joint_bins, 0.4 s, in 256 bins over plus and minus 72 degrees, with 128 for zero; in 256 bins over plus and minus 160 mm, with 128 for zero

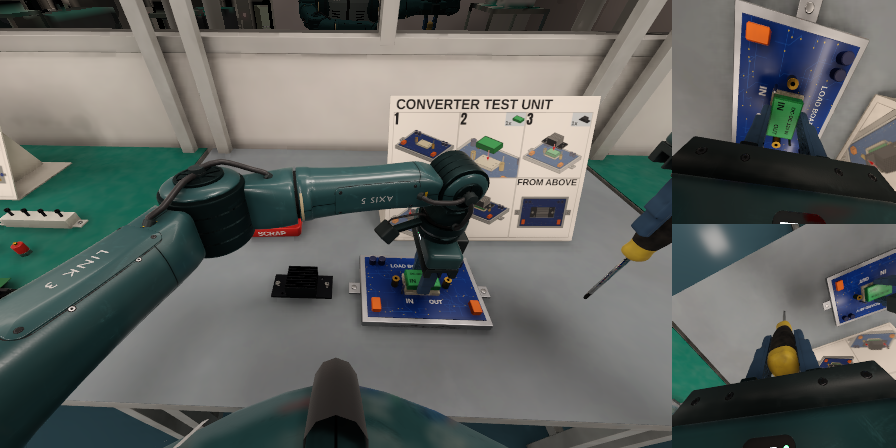R joints 119 81 -94 113 -76 111 -134, 348 -393 1025, -1 -1 -100, 20 98 -1, 29. L joints 82 -13 -89 69 -98 90 -10, 407 -155 842, 0 0 -100, 100 -3 0, 36. Torso joints 316. Base. Head 0 43. Camera 112 0 1250, 73 0 -68, 0 -100 0

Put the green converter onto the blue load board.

128 128 128 128 128 128 128 0 127 128 127 128 128 127 128 60 128 128 128 128 128 128
